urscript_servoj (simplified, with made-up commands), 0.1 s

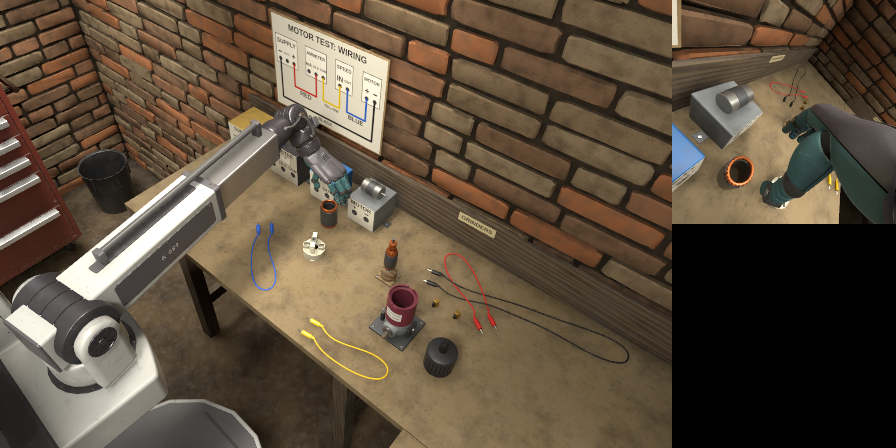R joints -11 91 191 -37 -90 88, 748 28 1014, 0 -1 -100, 24 -97 1, 77, tips 15 1 122, 21 93 122, 4 93 123, -12 94 120, -28 94 103. Torso joints 704. Base. Camera 23 -653 1957, 50 46 -74, 69 -73 1
servoj([-0.1999, 1.5852, 0.191, -0.6506, -1.5631, 1.5273])
rq_move(44)
set_thumb([0.015, 0.001, 0.122])
set_index([0.021, 0.093, 0.122])
set_middle([0.004, 0.093, 0.123])
set_ring([-0.012, 0.094, 0.120])
set_little([-0.028, 0.094, 0.103])
set_torso([0.704])
set_base([0.000, 0.000, 0.0000])

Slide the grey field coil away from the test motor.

servoj([-0.2267, 1.5317, 0.226, -0.6383, -1.6175, 1.6946])
rq_move(45)
set_thumb([0.015, 0.002, 0.122])
set_ring([-0.012, 0.095, 0.120])
set_little([-0.029, 0.094, 0.102])
